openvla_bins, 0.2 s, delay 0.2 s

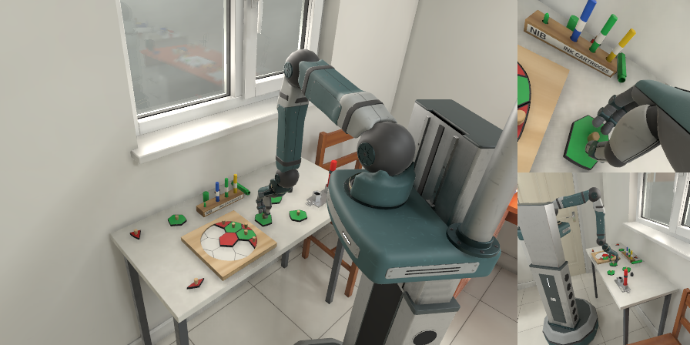R 20 150 1331, -7 89 44, -38 -44 82, 19, tips 15 29 124, 24 63 125, 6 63 125. Base. Camera 859, 4 -85 -52

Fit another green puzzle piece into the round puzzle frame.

128 130 129 128 128 128 23 128 129 128 128 125 128 128 125 128 128 128 128
